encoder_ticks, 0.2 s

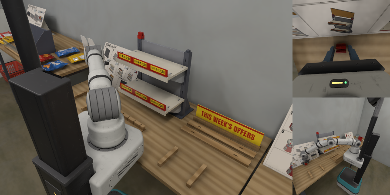R joints -49 80 41 -15 53 66, 595 549 24, 24 -4 -97, -15 -99 0, 44. Torso joints 515. Base. Camera -397 -486 810, 70 46 -54, 55 -84 0
1489,2956,2517,1878,2646,2802,44,515,0,0,2048

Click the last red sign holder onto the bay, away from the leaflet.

1489,2958,2517,1878,2644,2802,44,515,0,0,2048
